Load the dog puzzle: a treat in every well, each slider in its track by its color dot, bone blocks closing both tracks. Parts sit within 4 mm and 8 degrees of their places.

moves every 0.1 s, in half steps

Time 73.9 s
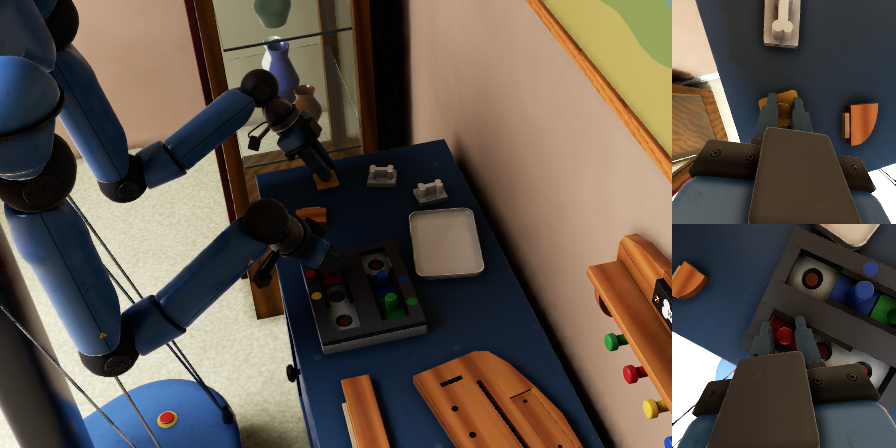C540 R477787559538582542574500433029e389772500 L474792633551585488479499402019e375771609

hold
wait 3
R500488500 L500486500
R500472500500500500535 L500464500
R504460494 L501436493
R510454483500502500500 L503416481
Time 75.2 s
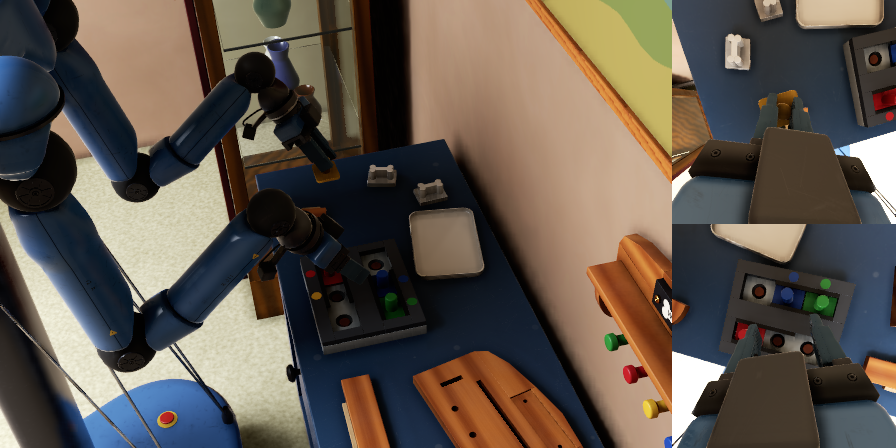C540 R487772539547582531555500417064e396771501 L476771610551585489479500402019e382770607

R541492420500536500500 L511502388
R541494420500536500500 L511502388
R540494419499536498500 L510502390
R540494419499534498500 L510502390499502498500
R539494419499534498500 L509502389
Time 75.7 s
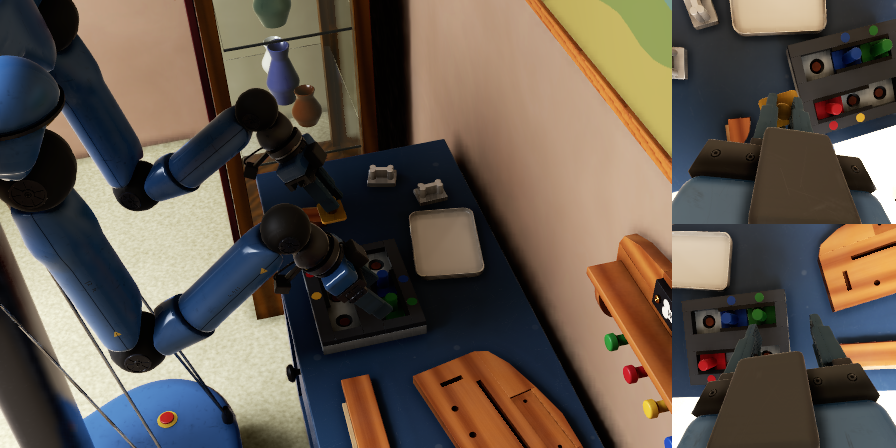C540 R498769517555582514525500403064e401770500 L479771579552585489478500402019e384769600

R539494419500536500500 L509502389498502501500
R539492421500536500500 L510502390
R536494425497530499500 L510500390
R533494431497522499500 L510502390499502498500
R524496450500512500500 L508504391
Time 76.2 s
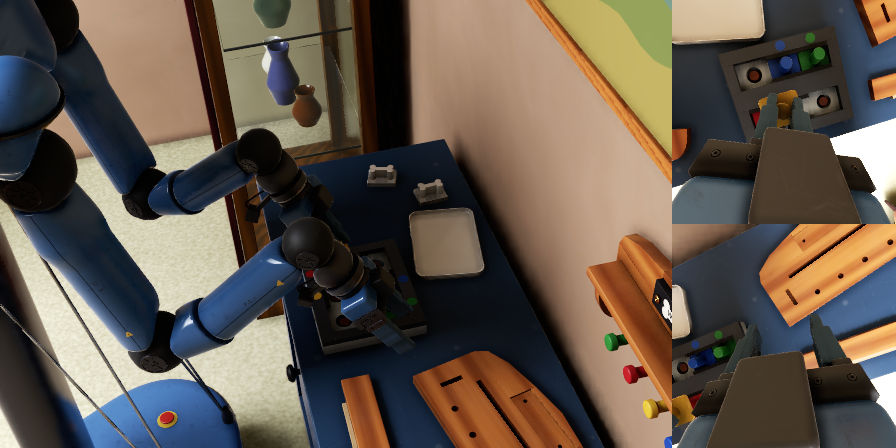C540 R508767496557582499498500400064e409769498 L482771548552585488477500403019e392766589

R515498469500506500500 L507510394500502500500
R507500486 L507528407
L507544427
L505542456
L501532482
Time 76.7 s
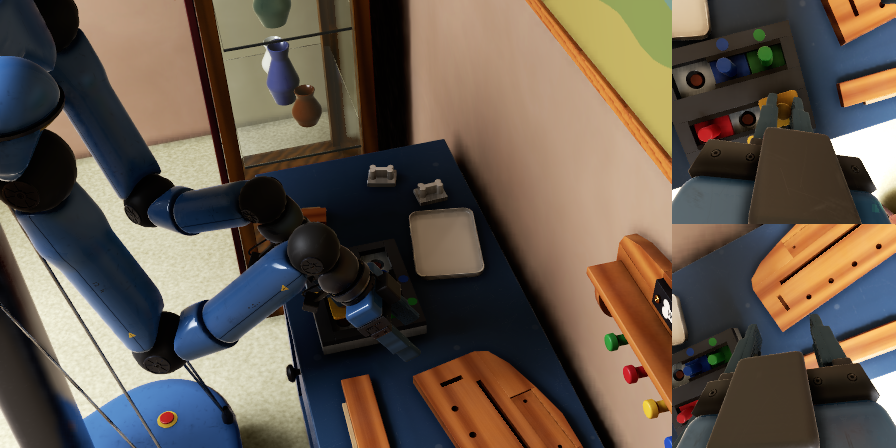C540 R510767493557582498496500400064e411768497 L484779528551585488477500403019e395762579

L498520496
hold
hold
hold
L501514502
L501524502
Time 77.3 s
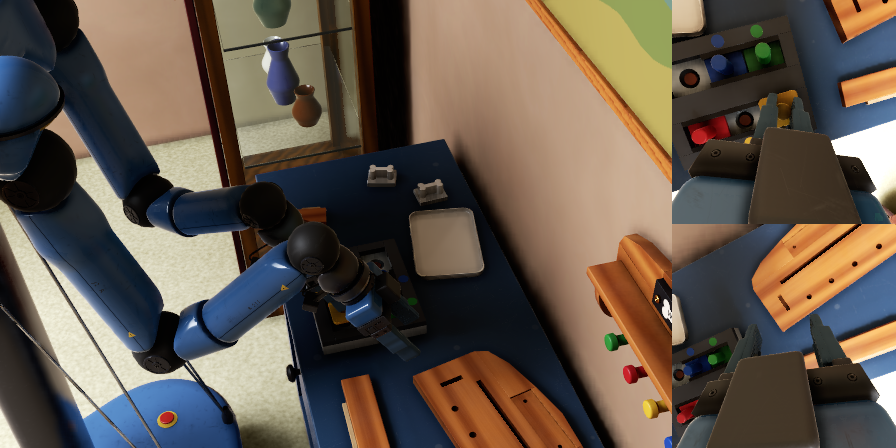C540 R510767494557582498496500400064e411768497 L484781528551585488477500403019e394763580

L500528500
L500524500
L498522501
L497526503
L496526515
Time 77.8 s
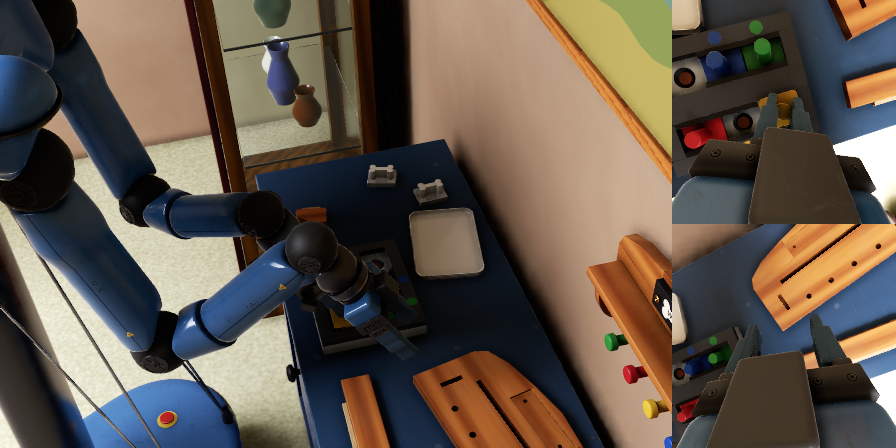C540 R509766494558582498496500400064e411768497 L484784528554583488477501403019e393764581

L493526534
L487526560
L485526579501498508500
L486526567
L490526546
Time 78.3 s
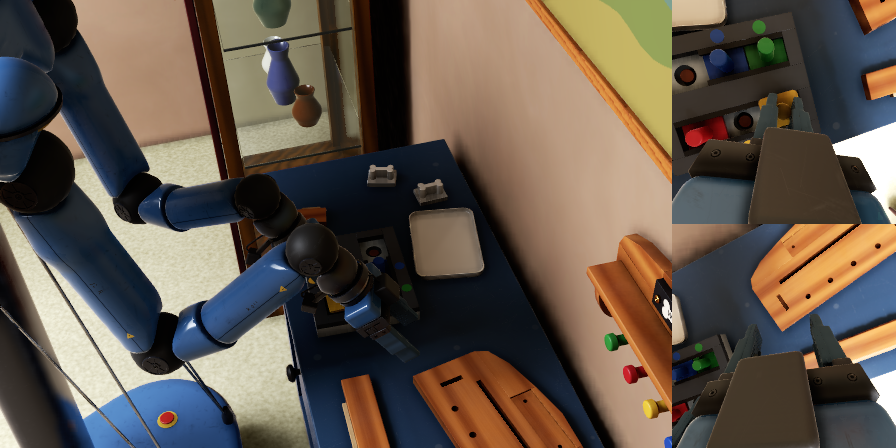C540 R509767493558582498496500400064e411768497 L481784539554583485475499403019e387767588

L494526527
L496528515503496507512
hold
hold
L499526512500498509500
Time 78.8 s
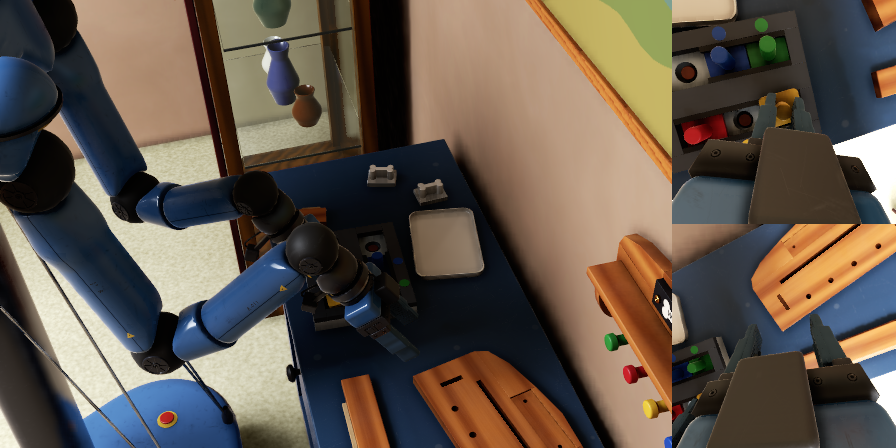C540 R509767493557582498497500400064e411768497 L480786542553584488476501403029e386768589

L504508505
hold
hold
hold
hold
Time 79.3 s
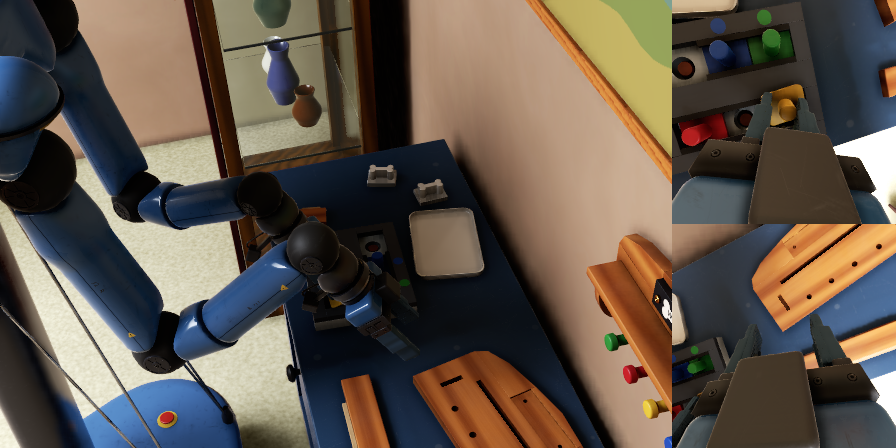C540 R510767494557582498497500400064e411768497 L481787543551585487476500403031e386768589

hold
R500504515500498500500 L500488500
R498506536 L499472503500500500535
R498510564500492500500 L497460508
R496512589500484500500 L496456519
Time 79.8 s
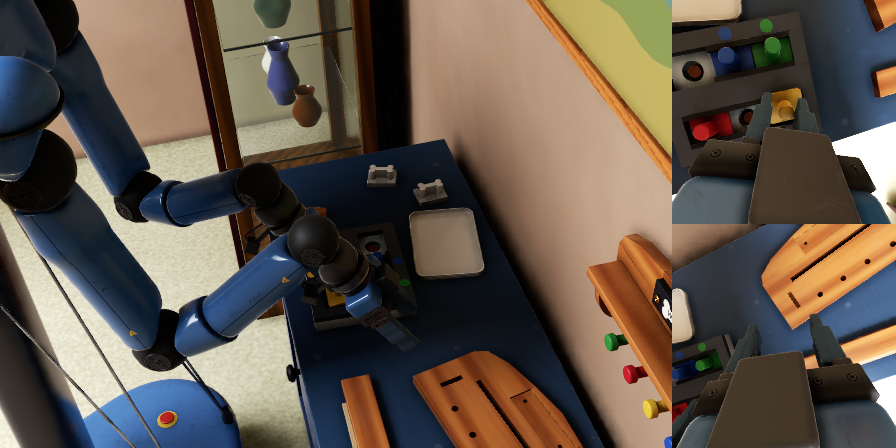C540 R509768501557582499500500400064e411768499 L480781544551585487476499403031e388767588

R495514601500474500500 L492462550500496500500
R495514603500468500500 L487470578499490498500
R495514603502464499500 L482482593501484497500
R495512603502464499500 L481490600501480497500
R495514601500464500500 L480496603500480496500
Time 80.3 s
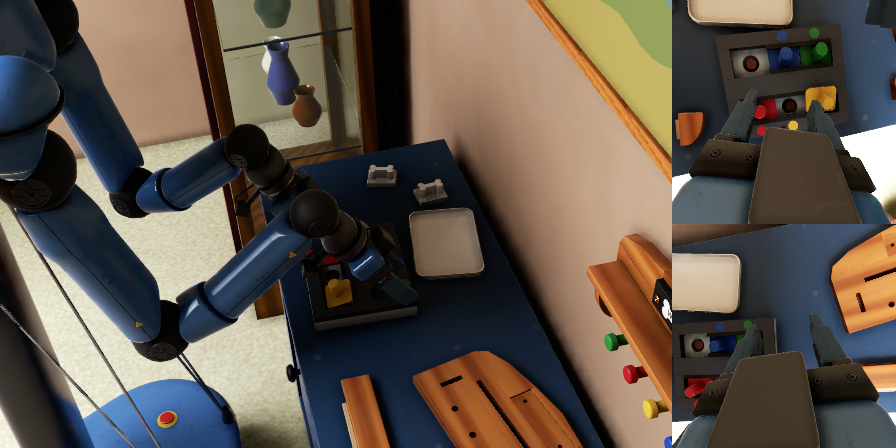C540 R508771530555582516529500404064e410768504 L476773565554584493487500401066e383769595

R496514600500464500500 L483498604500480496500
R495514601502464499500 L483498604501478497500
R494512599502462499500 L480500603501478497500
R493512597500462500500 L480500603500480496500
R494512599500464500500 L481500605500480496500
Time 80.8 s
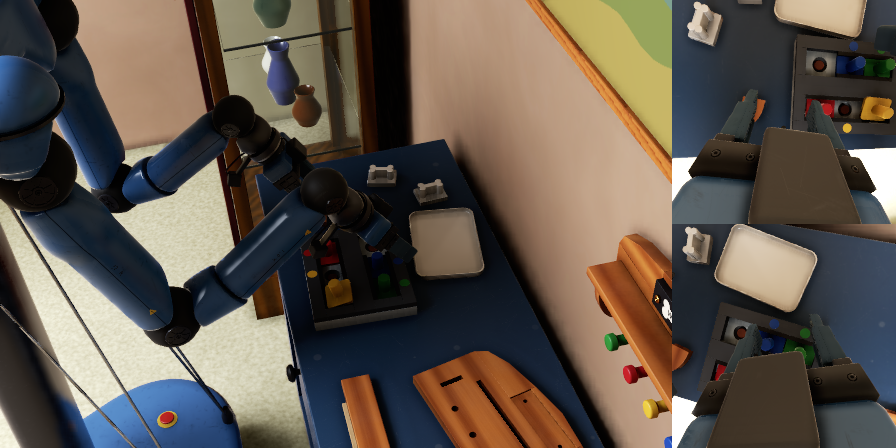C540 R506774557546582534560499420064e414766510 L471772593557582503506499400066e372771602

R492512600500464500500 L481500605501478497500
R492514600500464500500 L481498605503478497500
R493514597501464502500 L480498603503478497500
R493512597503464501500 L481498600501480497500
R492512595502464499500 L482500593501484497500
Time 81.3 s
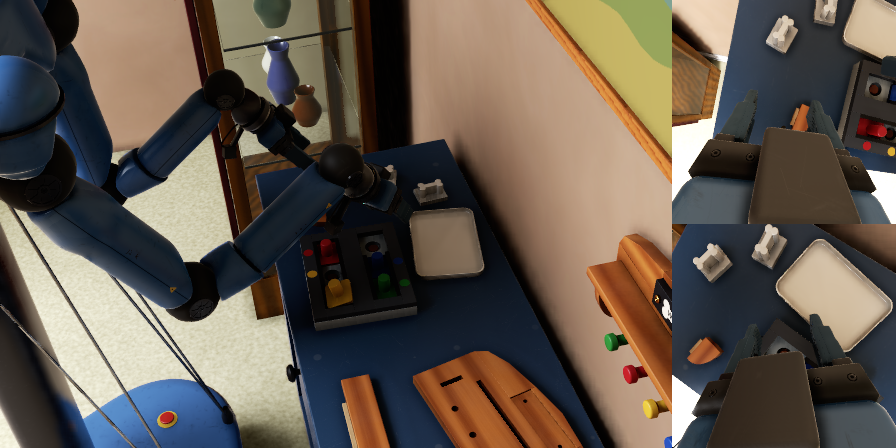C540 R504777585532582548584500445064e422761519 L465771622558580515526499403066e366772604

R490514596500464500500 L484500582502490499500
R491514598500464500500 L488500558502494499500
R493512597502464499500 L495502533
R493512597500464500500 L498504514
R493514597500468500500 L500502504
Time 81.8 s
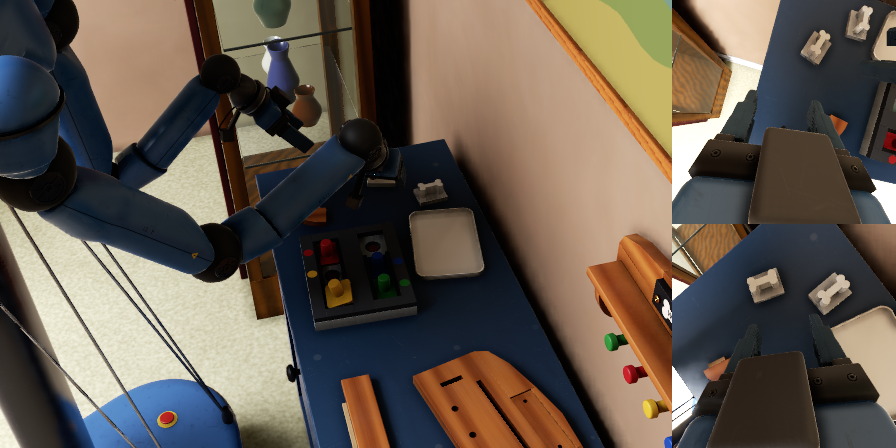C540 R502780612513582556597500477064e431751533 L462771636558579518531499405066e366772604

R492514591502476499500
R495514581500486500500
R498512560500494500500
R500508535
R501504513 L499502498
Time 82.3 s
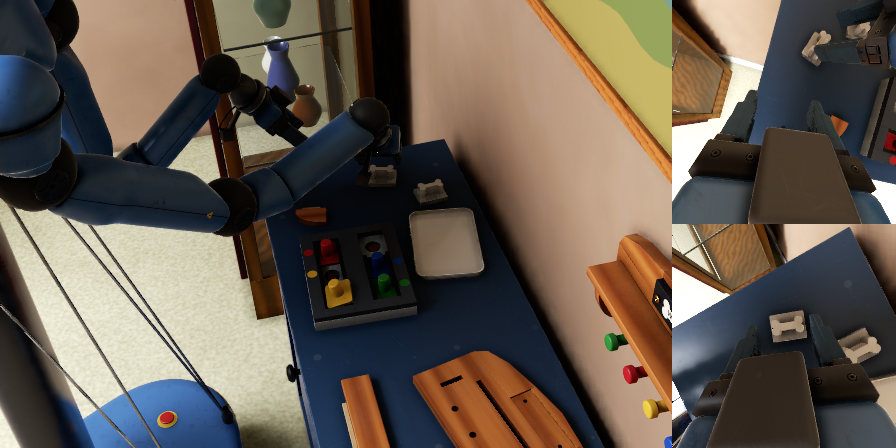C540 R500783631506582557600500490064e437739544 L462771636558579518531500405066e366772604

R502502504
hold
hold
hold
hold
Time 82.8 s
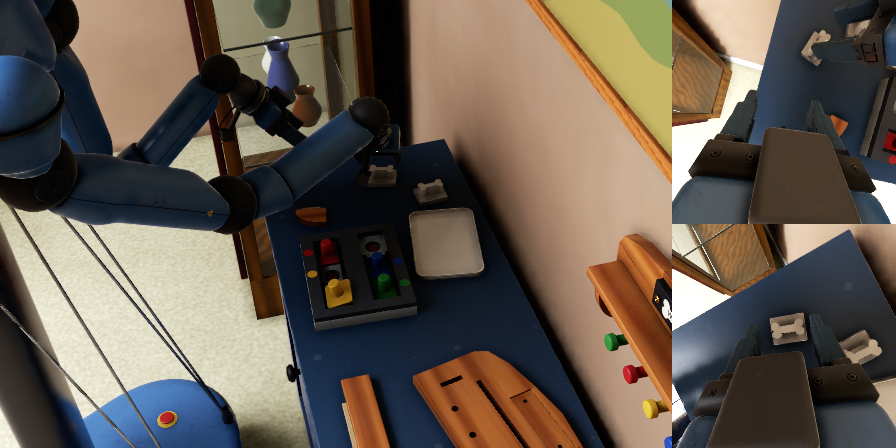C540 R500783632506582557599500490064e437739545 L462771636558579518531500405066e366772604

R502510504500498500500
R503520507
R504530509
R504538509
R503532507
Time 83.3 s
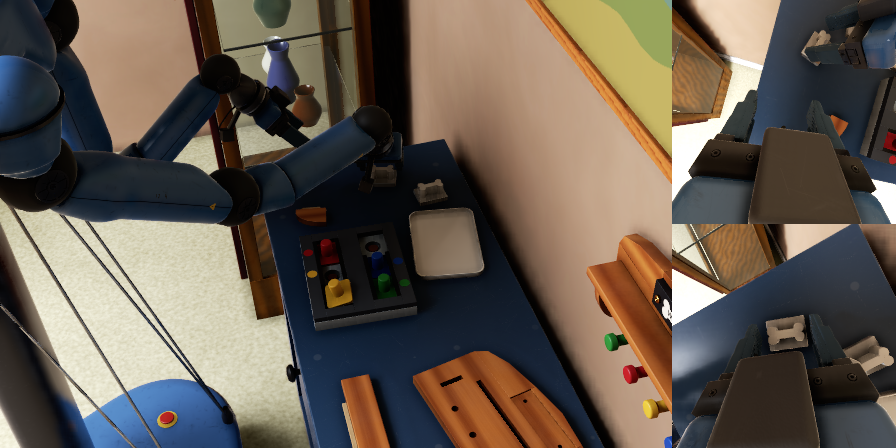C540 R501790634505582557600500491064e439736546 L462771636558579518531500405066e366772604

R502522504
R500512500
hold
R500504500500500500460
R500504500500500500460
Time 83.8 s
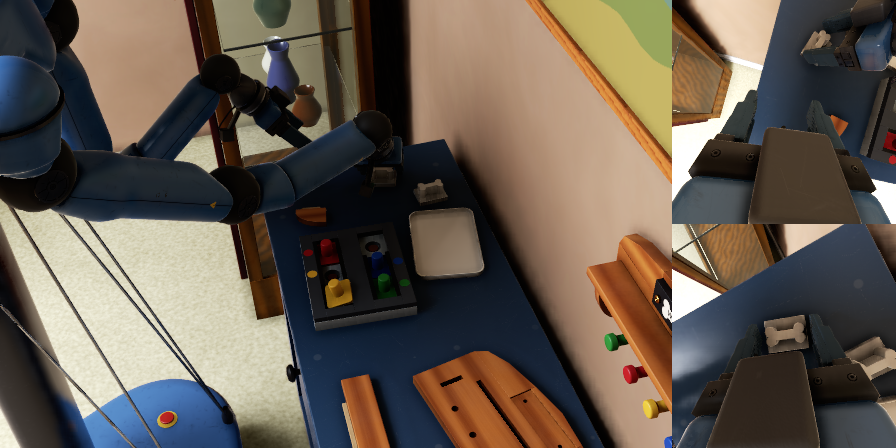C540 R501792634506582557600500491064e439736547 L462771636558579518531500405066e366772604

R501504502500500500460
hold
R501502502500500500460
R500502500500500500490
R502502499500500500490
R502502499500500500490
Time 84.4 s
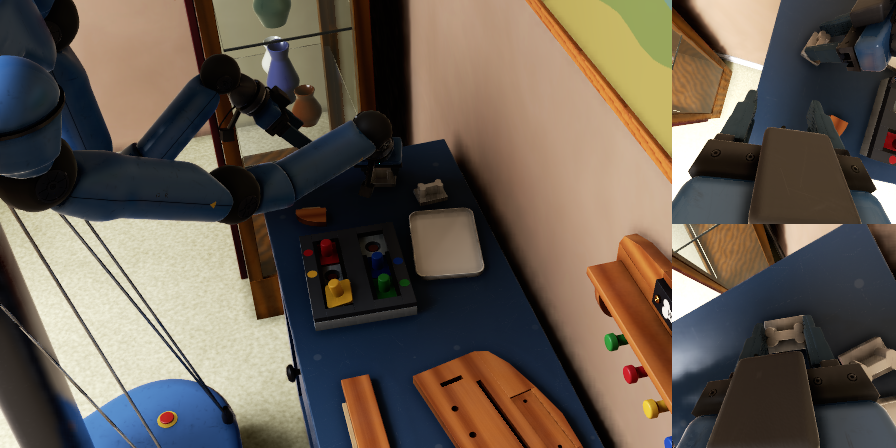C540 R501792634506582557600500491048e439736547 L462771636558579518531500405066e366772604

hold
R501502502
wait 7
R501502502
hold
hold
hold
R501486502
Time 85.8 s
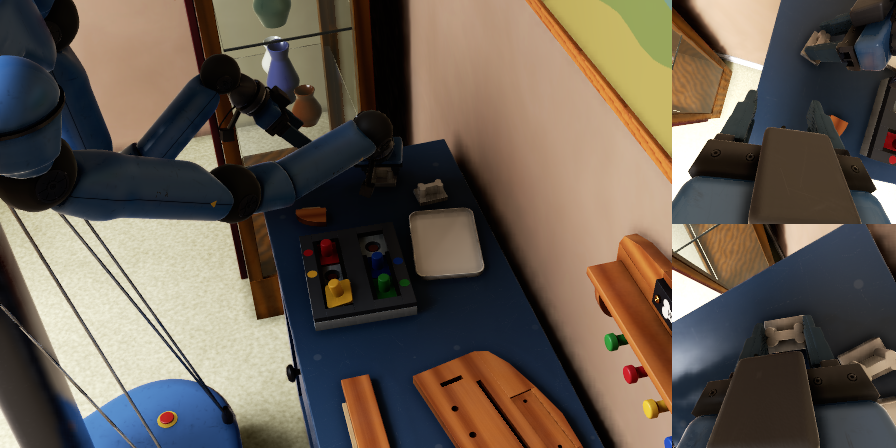C540 R501792634506582557600500491048e439735547 L462771636558579518531500405066e366772604

R500466500
R500438496
R500416489500504500500 L502502499
R497412473500512500500 L514504496500502500500
R492424453501520502500 L529508491500506500500
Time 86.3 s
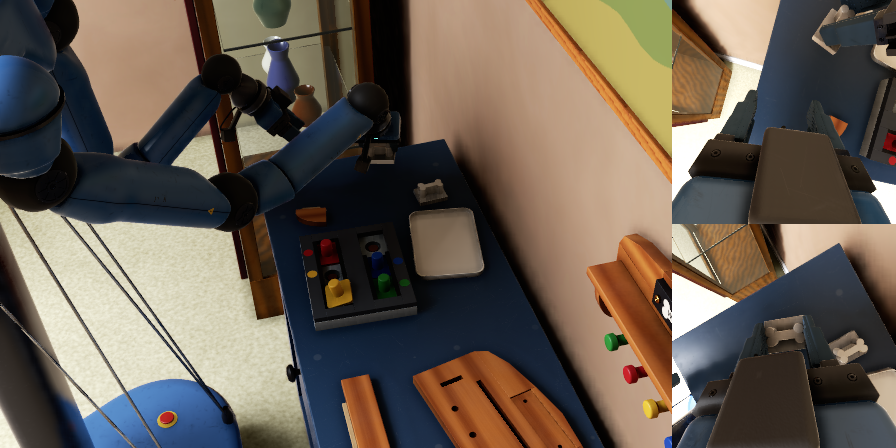C540 R501774631508582557599499486048e437739545 L464771636558579518530500405066e367772605

R489450431501528502500 L546512486500516500500
R487474412500532500500 L558512483500526500500
R486492399500536500500 L558512483500532500500
R483500394498536501500 L554510483500536500500
R483504394498536501500 L549510482500536500500
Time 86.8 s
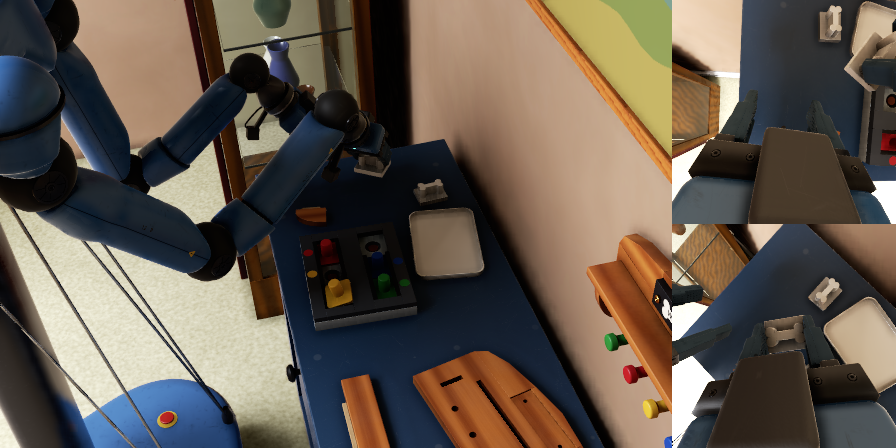C540 R497766607525582552590500457048e426755531 L478774631560580503506500400066e378770608

R483506394501538502500 L547510483499536498500
R482506392501538502500 L547512483499536498500
R484504391498538501500 L548512485502534499500
R484504391498538501500 L549510482500534500500
R483506389500538500500 L549510482500536500500
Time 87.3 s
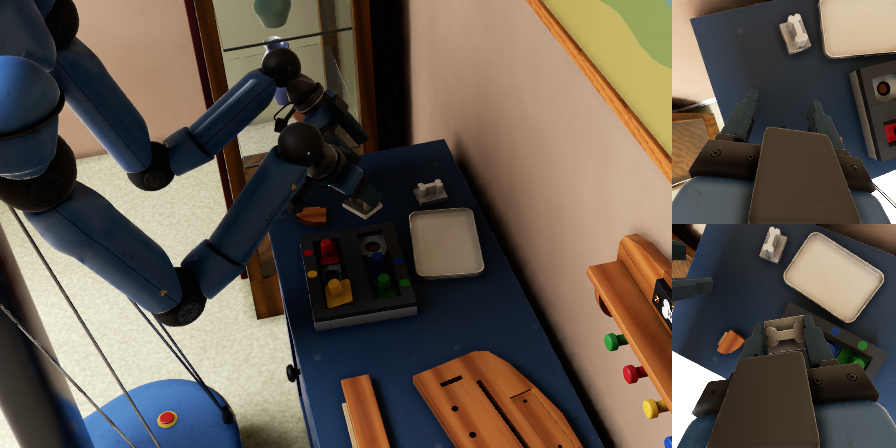C540 R492765577541582540570500428048e414765517 L492776627558579483472500404066e390767613

R483506389500538500500 L547510483500536500500
R482506390498536501500 L545510484500534500500
R482504390498536501500 L545512484500534500500
R482506390500538500500 L548512485499534498500
R481518394500536500500 L548510485499534498500
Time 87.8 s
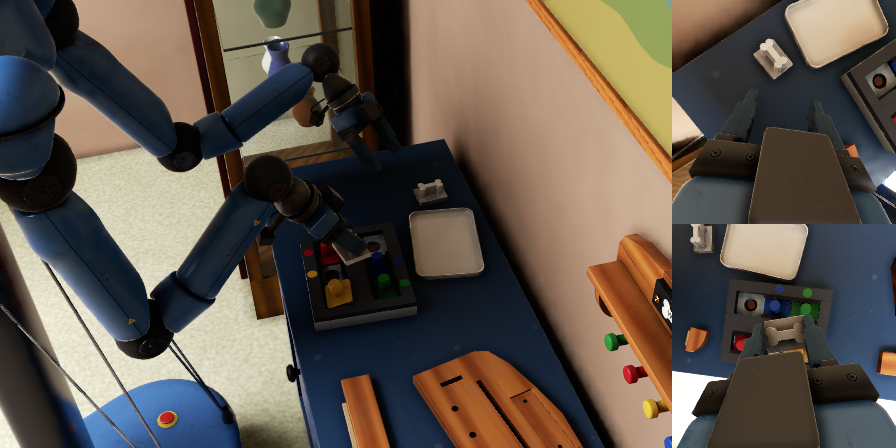C540 R487766547553582524541501409048e401770505 L505779622549579464442500419066e405760618

R483534403498532501500 L546510486500536500500
R488552424498526501500 L544512485502536499500
R492564449500516500500 L546512486502534499500
R494556472500508500500 L551512486500530500500
R497538488 L551512486500524500500
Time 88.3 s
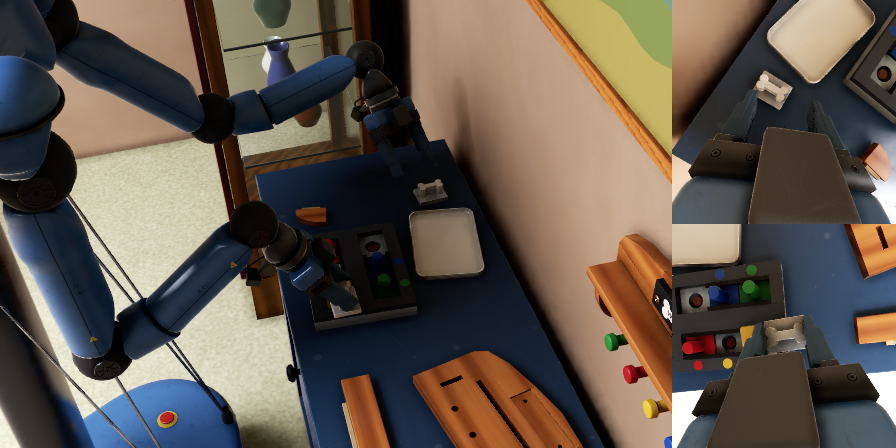C540 R484778529556582513522501402048e386772498 L519782618535579450418500442066e422747623

R500518496 L541512488500516500500
R500506500 L527508492
L514504498
hold
hold
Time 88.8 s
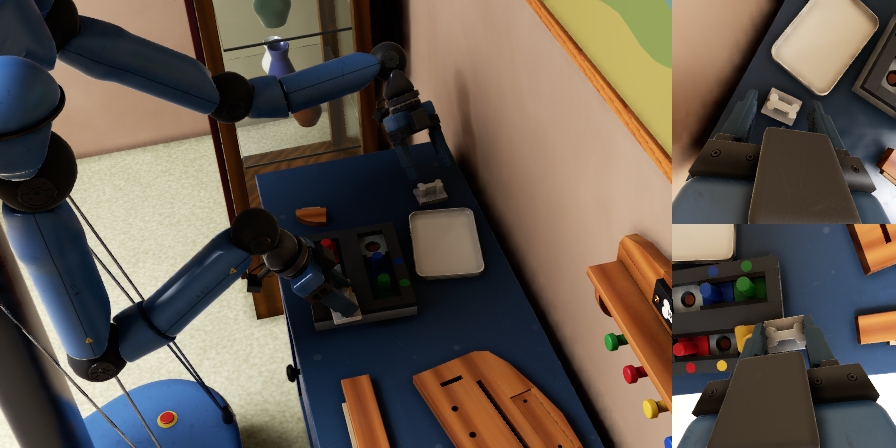C540 R484780529556582513522500402048e385772498 L525783616531579448414500448066e430738624

L498504501500500500500
L500506500
R498504510500502500500 L501512497
R494508525 L503518492
R487510541499506498500 L502530490
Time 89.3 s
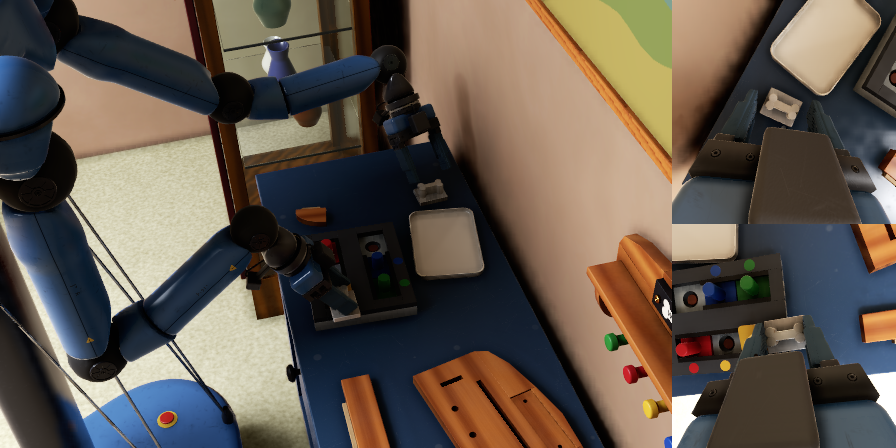C540 R484781531556582512521500402048e385772498 L525785616531579448414500449066e430739624

R483512551499508498500 L501538493
R485516550500506500500 L500534496
R489520540 L502524499500500500460
R495520522 L503514501500500500460
R498526510 L503506501500500500460
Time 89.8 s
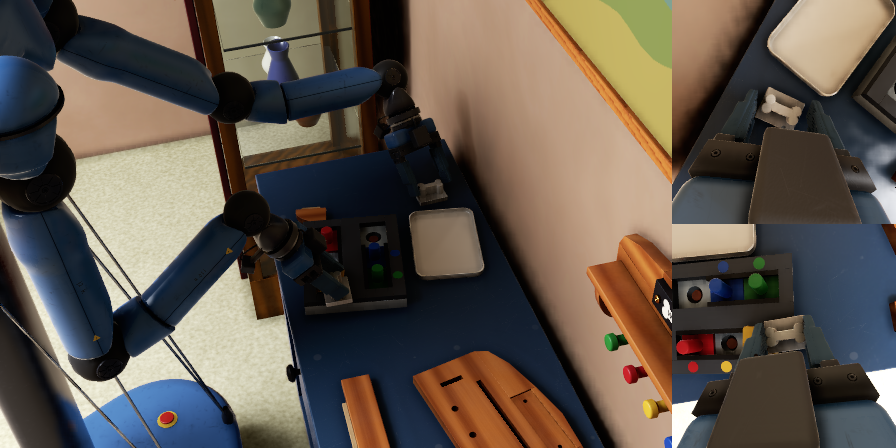C540 R481783542558581509516500401048e385772498 L525792614531579447414500449060e431738623

R499528503 L502504499500500500460
R499532503498498505510 L503506501500500500490
L503506503500500500490
R499532503 L506506504500500500490
L505506502501500502490
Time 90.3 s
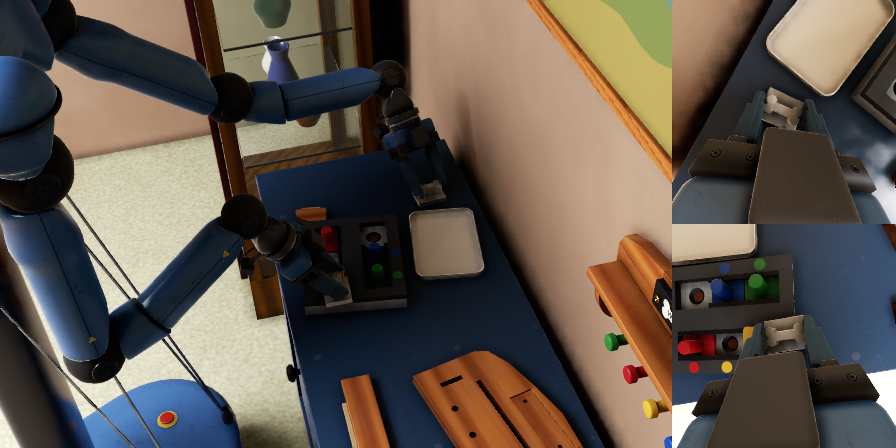C540 R480783542560579511515502401049e384772497 L525792614532579448414500449048e431738623

R500532504
hold
hold
hold
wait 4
L505508502
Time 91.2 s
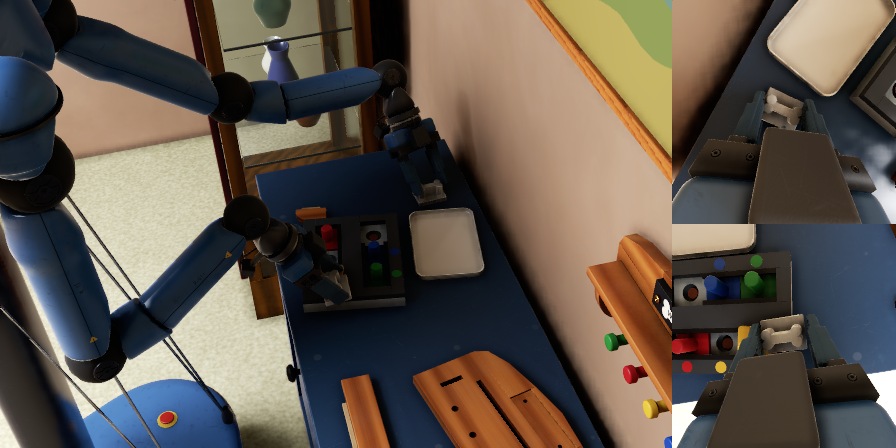C540 R480785542558581510516501401057e384772497 L525792614531579448414500449048e431738623

L506508504
hold
hold
R501508502 L503508503500500500516
R500500500497500503460
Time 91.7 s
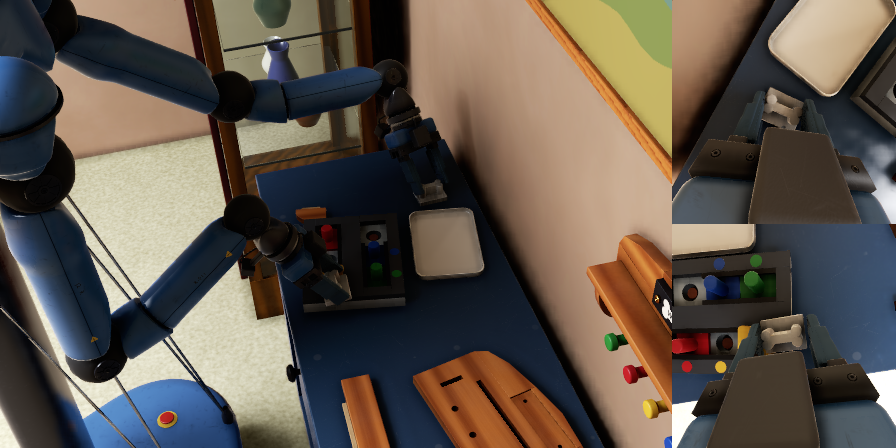C540 R480784542557581510516501401058e385772497 L526792614531579448414500449048e431738623

R500498500496500502460
R500498500498500501460
hold
R500502500500500500460
R500504500500500500490
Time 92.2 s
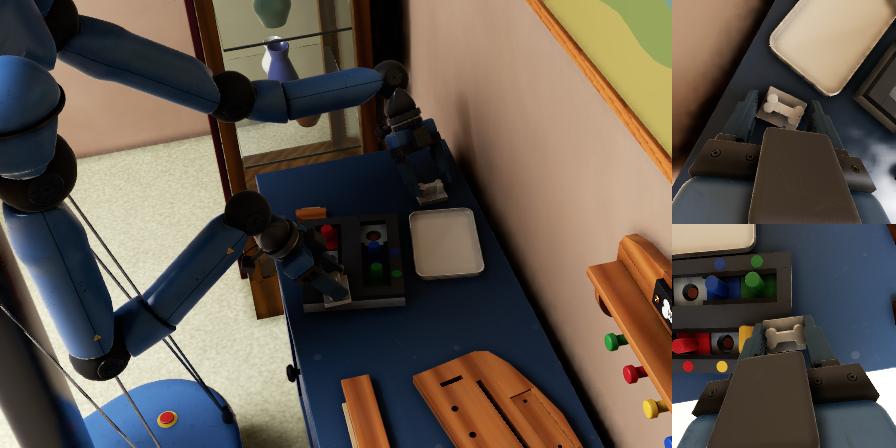C540 R480784542557582509516500401049e385772498 L526792615531579448414500449064e431738623

R500504500500500500490
R500504500500500500490
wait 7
L499502498
hold
hold
L502502499
hold
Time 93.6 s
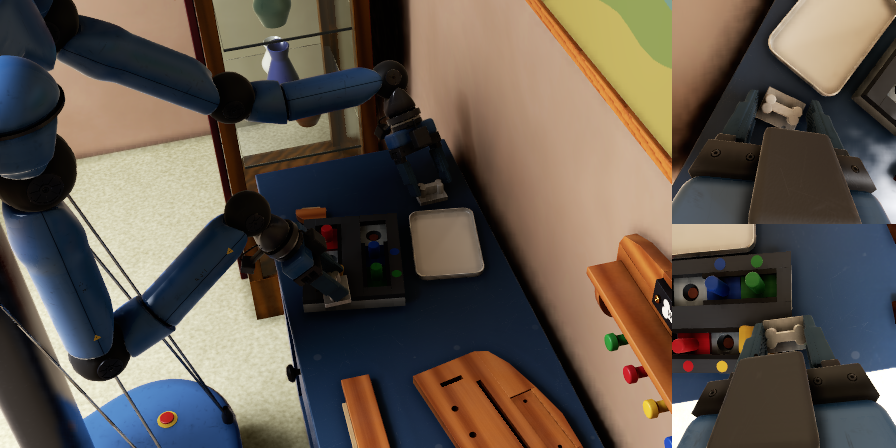C540 R480784542557582509516500401049e385772498 L526792614531579448414500449064e431738623

R499502498 L500500500
R499488498 L500488500
R502472499 L500470500500500500473
R501460497 L496446495500498500500
R501456488 L489434485498496501500
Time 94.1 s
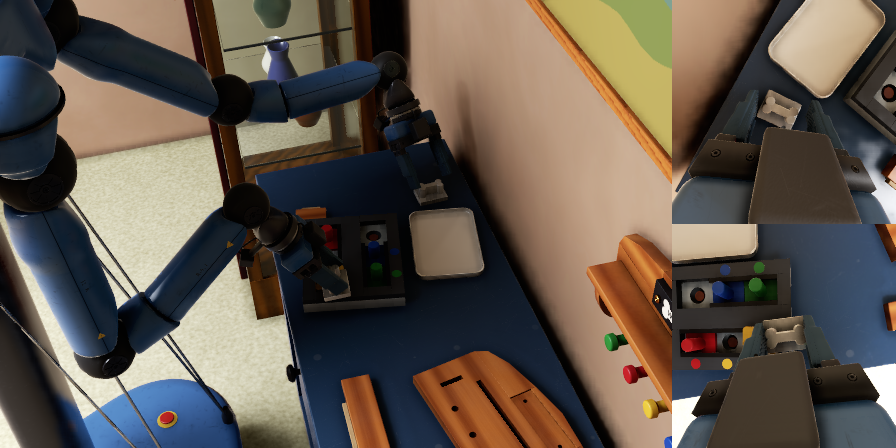C540 R480778541557582509516500401049e388772499 L525785614532579448415500448059e430740622

R507460462 L476442467498488501500
R513474435500498500500 L462460449497478499500
R516488414500496500500 L451478439499470498500
R518498402500496500500 L446492432497466499500
R519506400499496498500 L445500430497464497500
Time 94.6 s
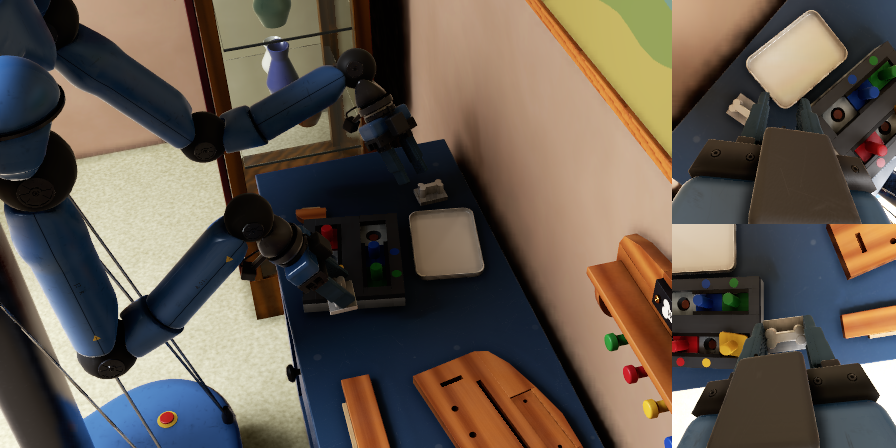C540 R484771523556582511519500402049e388772499 L515774600543578456428500430037e414755613

R520510401497496499500 L445504430497464497500
R520512401498496501500 L446504432497464499500
R520510403498496501500 L447502434497464499500
R517510411 L446502432499464498500
R513510422500498500500 L446504432498464496500
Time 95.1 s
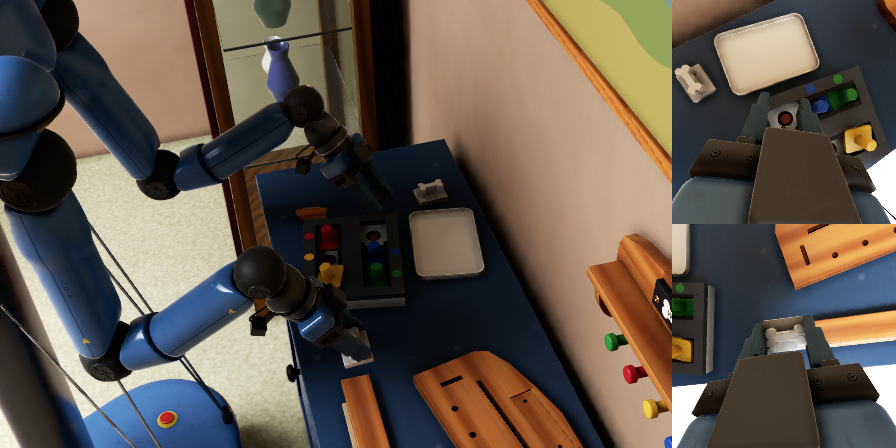C540 R489774496556582513523500403049e390772497 L499774582558577472457500410037e394766602

R511506445 L444504433498464496500
R507504466 L445502435499464498500
R504504485 L443502436499464498500
L443504436499466498500
L446508437499472498500
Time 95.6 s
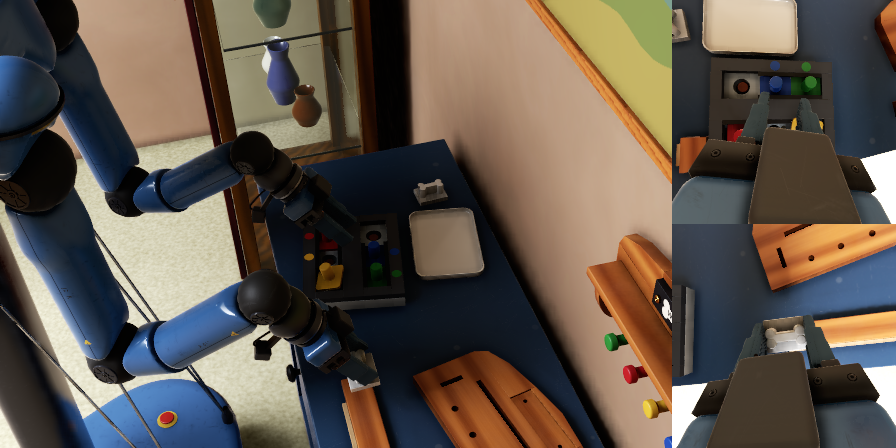C540 R491775488556582513524500403049e393771496 L484775563566575494490501401037e380770596

L450510441499480498500
L463512457497488499500
L478514475
L491512489
hold
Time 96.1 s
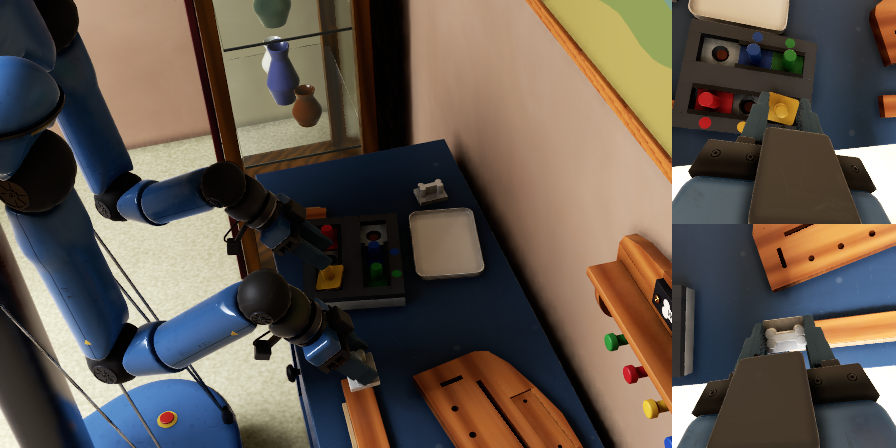C540 R491774488556582513524500403049e393771496 L475777553567574500500500400037e376770594

hold
hold
L501518497501504502500
L503534497501506502500
L504538500
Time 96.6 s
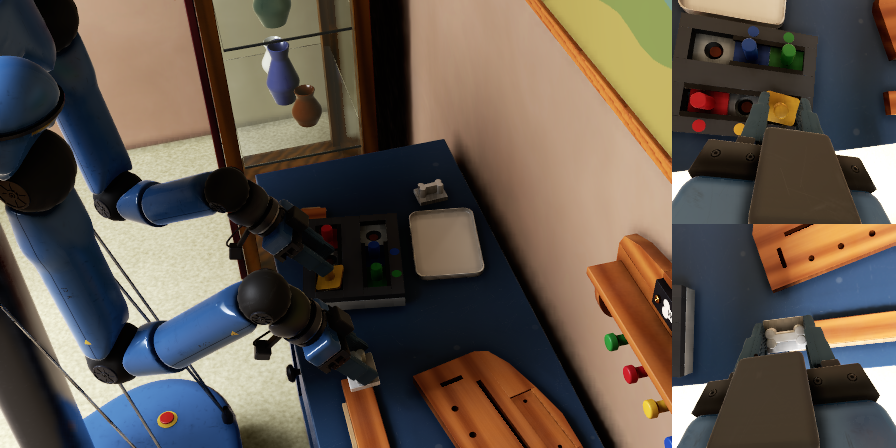C540 R491774488556582513524500403049e393771496 L476781553566575498497500400037e376770595

L504534500500502500500
L504520500
hold
L500502500
L500502500500500500463
hold
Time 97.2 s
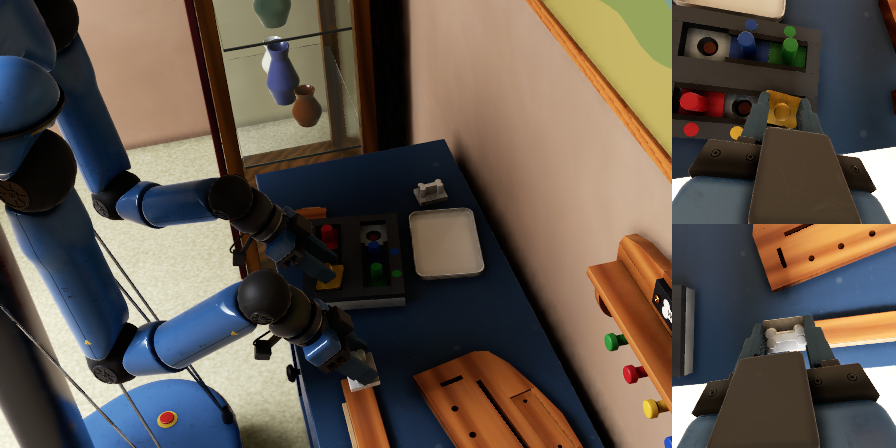C540 R491774488556582513524500403049e393771496 L476785553566575498497500400037e375771595

hold
hold
hold
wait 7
L497502499
hold
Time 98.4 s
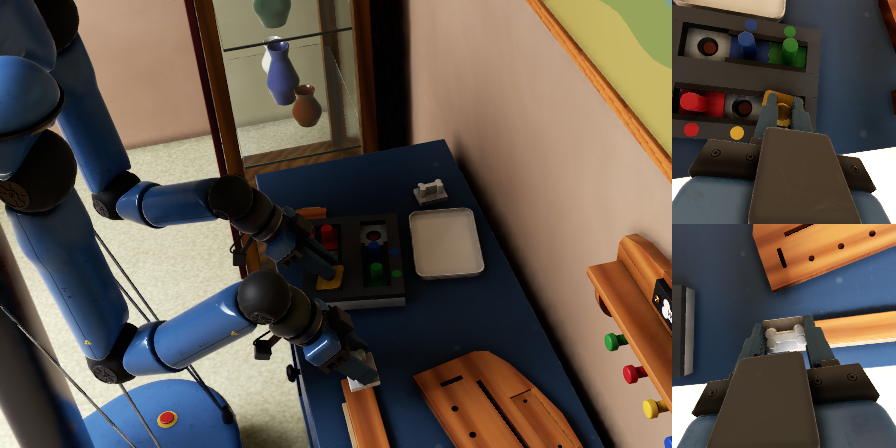C540 R491775488556582513524500403049e393771496 L476785553566575498497500400019e375771595

hold
L497502499500494500500
L497502499498490501500
L497502497498488501500
L497502497500488500500
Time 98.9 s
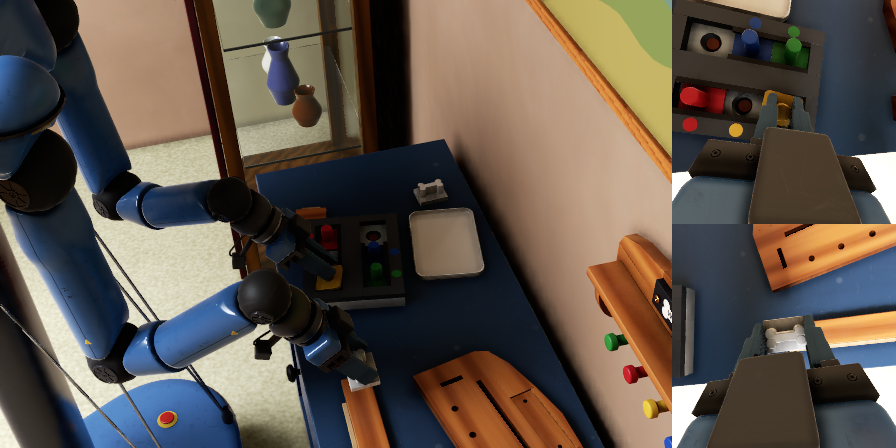C540 R491774488556582513524500403049e393771496 L476785553567575501503499400019e375771595

L497502497500488500500
L497502499498488501500
L500504500500492509500
L502506499501498517500
L504508500500500520500
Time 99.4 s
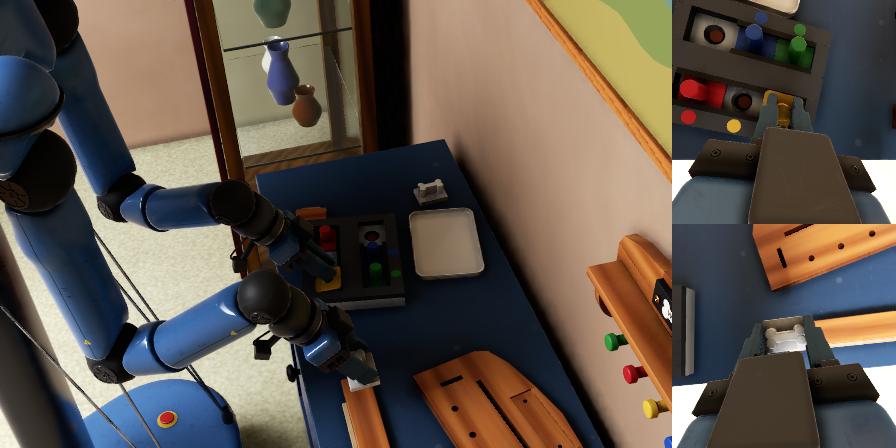C540 R491774488556582513524500403049e393771496 L476785552561579506510499401019e379770592

L504508500500500520500
L504508500500500520500
L504508500499500518500
L503506501499500512500
L500504500
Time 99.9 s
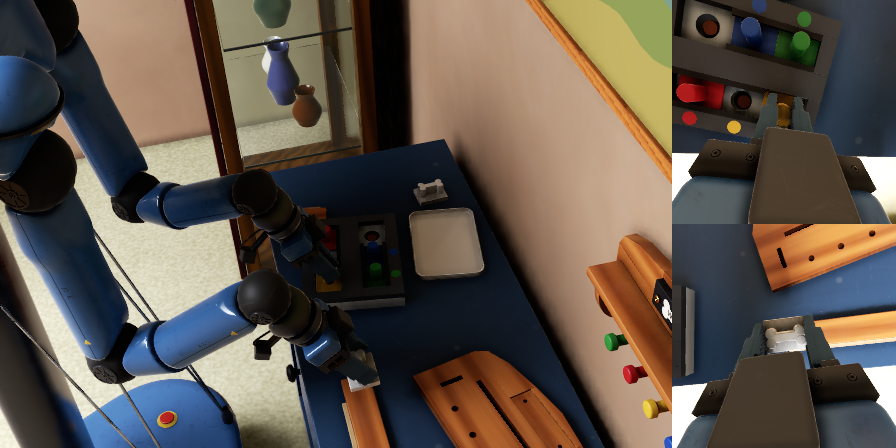C540 R491775488556582513524500403049e393771496 L477787552548588505511500401019e386768589

hold
hold
L500502515
L499502533
L497502552500498500500
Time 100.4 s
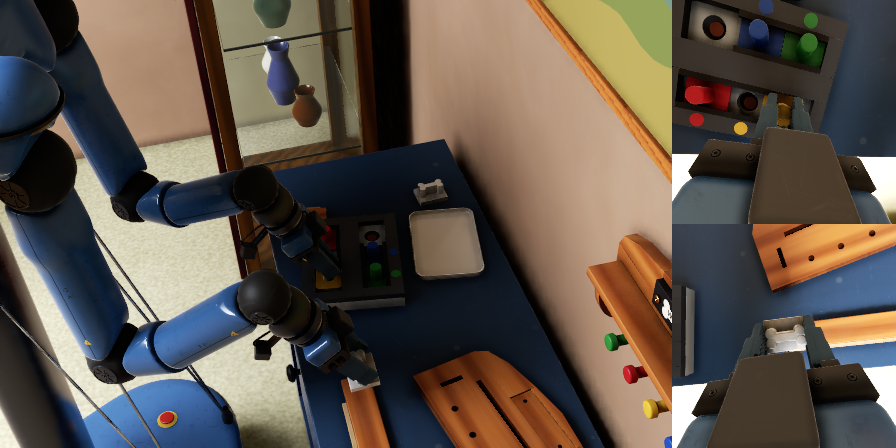C540 R491775488556582513524500403049e393771496 L477787556548588505510500401019e385768590

L496502561
L497502552500498500500
L499502533502498499500
L500502515
L500502504500500500512
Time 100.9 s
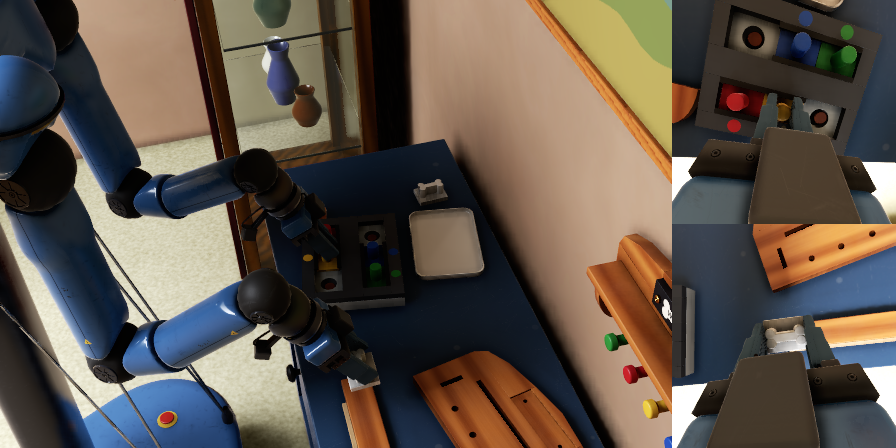C540 R491774488556582513524500403049e393771496 L476787567548588506512500401019e382769594

L500502500
hold
hold
hold
hold
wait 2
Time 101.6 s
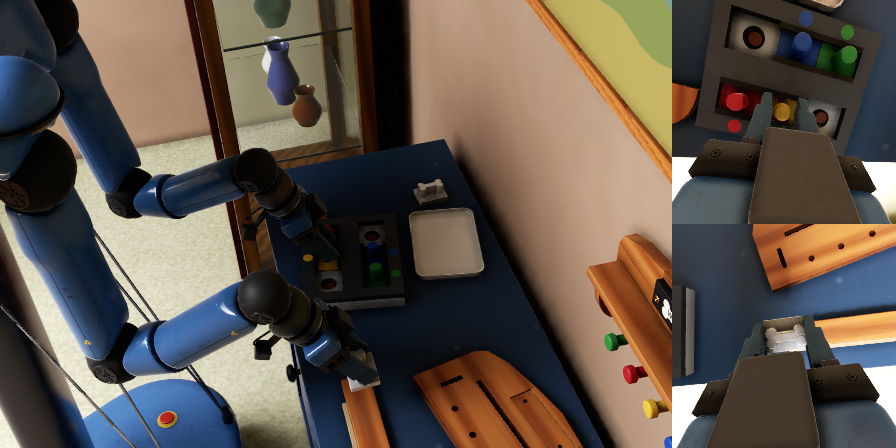C540 R491774488556582513524500403049e393771496 L476787567548588505512500401031e382769595

hold
hold
L500486500
L500468500500500500529
L502462504
L505466511500502500500
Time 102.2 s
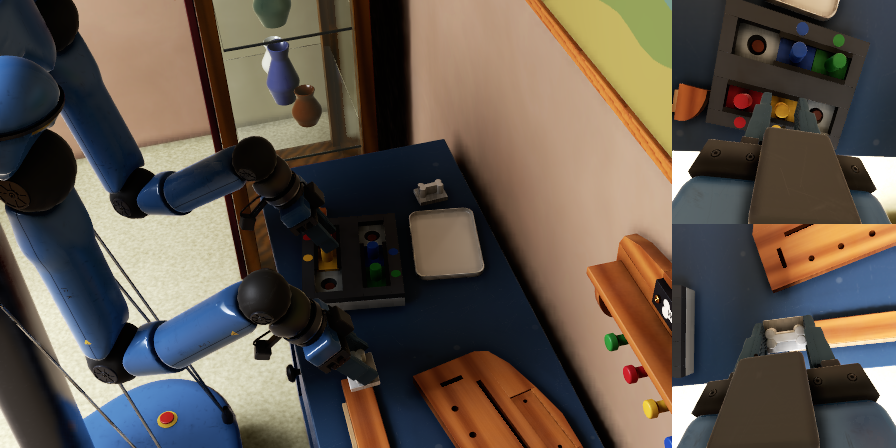C540 R491774488556582513524500403049e393771496 L476780568548588505512500401039e384769594

L509478525502512499500
L511490535501524497500
L512498536499532498500
L512502532499536498500
L512502527500538496500
